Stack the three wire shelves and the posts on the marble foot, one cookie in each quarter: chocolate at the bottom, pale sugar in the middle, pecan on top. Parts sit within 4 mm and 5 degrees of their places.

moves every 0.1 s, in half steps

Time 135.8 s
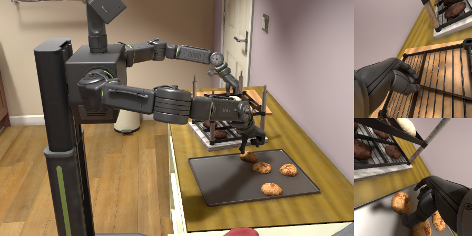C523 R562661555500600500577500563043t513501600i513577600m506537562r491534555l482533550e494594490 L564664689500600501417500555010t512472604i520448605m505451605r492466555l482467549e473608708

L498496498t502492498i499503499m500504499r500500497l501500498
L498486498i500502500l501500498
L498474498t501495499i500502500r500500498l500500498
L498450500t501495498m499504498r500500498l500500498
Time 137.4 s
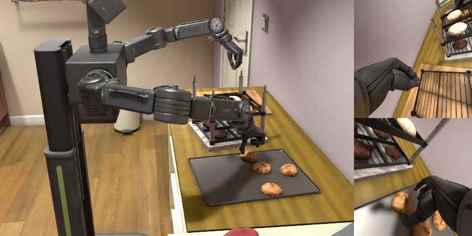C523 R562661555500600500577500563043t513501600i513577600m506537562r491534555l482533550e494594490 L564624687500600501417500555000t513463604i520456605m505458606r492466554l482467548e473594708

Lr500500498l500499498
Lr500499498
L498502500t500496499m500502499
L498516502t500502500i500497501m500497500r500500501l501500500
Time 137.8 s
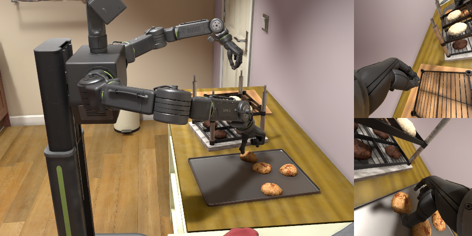C523 R562661555500600500577500563043t513501600i513577600m506537562r491534555l482533550e494594490 L564624687500600501417500555000t513464605i520456605m505458606r492466551l482466546e473594708

L497538503t500512501i501489501m501487500l500500501
L499570506t500519500i500484500m500486499r500500504
L498600508t499518500i500485500m500483500l500500501
L500618508498500500500i499491499r500500502l500500501
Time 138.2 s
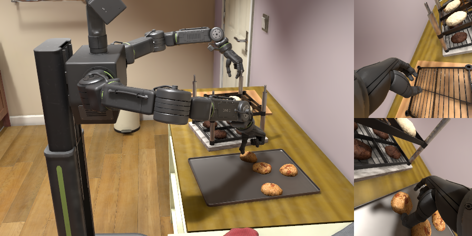C523 R562661555500600500577500563043t513501600i513577600m506537562r491534555l482533550e494594490 L564637688500600501417500555028t513481605i520440606m505441605r492466555l482466548e472598709

L498620508m500494500l501501503
L497600505
L496572501500500500500
L496540499
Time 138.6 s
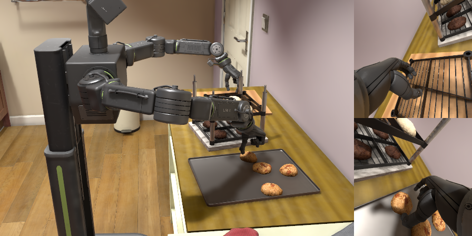C523 R562661555500600500577500563043t513501600i513577600m506537562r491534555l482533550e494594490 L564653689500600500417500556033t512484605i520438605m505438605r492466555l483467550e472604709

hold
L498504498
hold
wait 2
L498510498500498500500e505498497
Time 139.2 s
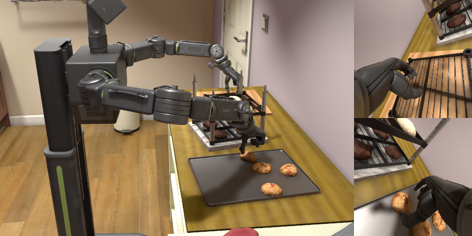C523 R562661555500600500577500563043t513501600i513577600m506537562r491534555l482533550e494594490 L564655689500600500417500556033t512484605i520438605m505438605r492466555l483467550e472605709

L500524498e505504495
L500538498e510508494
L498544500
L498540500
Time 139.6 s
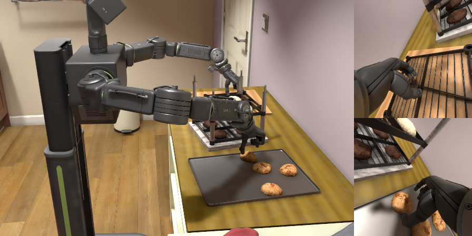C523 R562661555500600500577500563043t513501600i513577600m506537562r491534555l482533550e494594490 L565660689500600500416500555033t512484605i520438605m505438605r492466555l483467550e473606708

L497532497
L498518498
hold
hold
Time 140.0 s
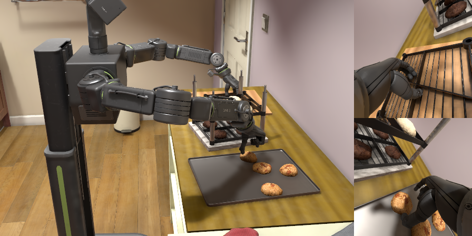C523 R562661555500600500577500563043t513501600i513577600m506537562r491534555l482533550e494594490 L565665689500600500416500555033t512484605i520438605m505438605r492466555l483467550e473607708

hold
L498500500t500496500i500502500m500503500
Lt500494500i500504500m500505500
L498500498t500494500
L498500498t500494500i500504500m500505500
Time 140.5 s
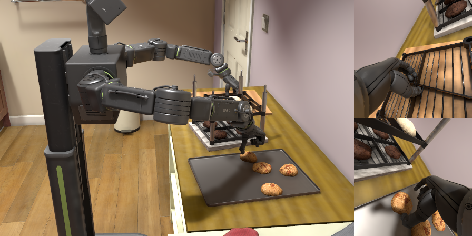C523 R562661555500600500577500563043t513501600i513577600m506537562r491534555l482533550e494594490 L565665689500600500416500555024t512478605i520441605m505442605r492466555l483467550e473608708

Lt500495500i500504500m500505500
Lt500495500m500505500
Lt500495500i500504500m500505500
Lt500495500i500504500m500505500
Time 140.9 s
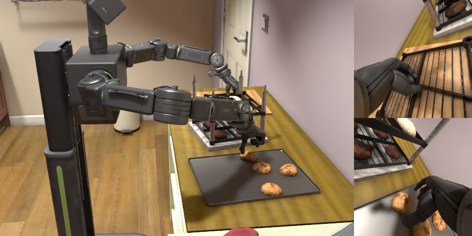C523 R562661555500600500577500563043t513501600i513577600m506537562r491534555l482533550e494594490 L565665689500600500416500555014t512474605i520446605m505448605r492466555l483467550e473608708

Lt500500499m500505500
Lt500501499i500504500m500500499
Lt501494499i500501500m500502499
Lt501487497i500501499m500503498r500500498l500500498
Lt502484496i499503499m500505498
